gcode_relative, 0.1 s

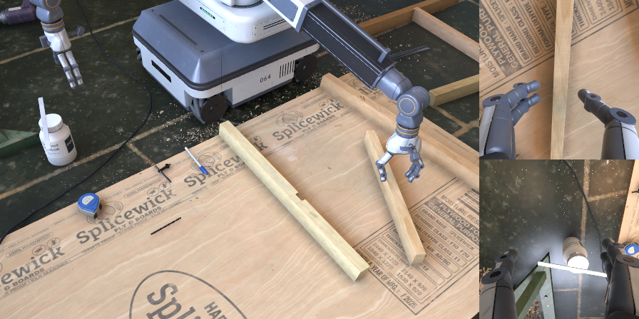R 608 23 265, 0 0 -100, 0 100 0, 126, tips 0 -75 146, 12 74 147, -12 74 147. L -15 837 106, 8 13 -99, 85 -52 0, 57, tips 0 38 146, 12 -37 146, -12 -37 146. Camera 920 1358 1139, -42 -57 -70, -81 59 0

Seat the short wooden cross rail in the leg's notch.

T2 G91 G1 X0.0 Y0.0 Z0.0 A0.0 B0.0 C0.0 S58.0
